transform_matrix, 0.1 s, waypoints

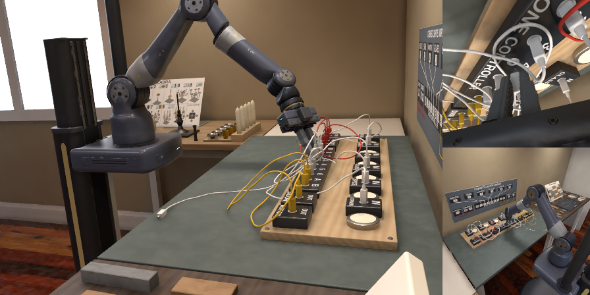R 660 -54 903, 44 -39 -81, 66 75 0, 12. Base. Camera 815 -1194 1187, -34 91 -22, 94 33 -7
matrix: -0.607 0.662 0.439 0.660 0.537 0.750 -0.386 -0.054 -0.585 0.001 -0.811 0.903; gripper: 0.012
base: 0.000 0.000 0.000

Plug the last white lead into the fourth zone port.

matrix: -0.608 0.662 0.438 0.660 0.537 0.750 -0.386 -0.054 -0.584 0.000 -0.812 0.899; gripper: 0.000
base: 0.001 0.001 0.001
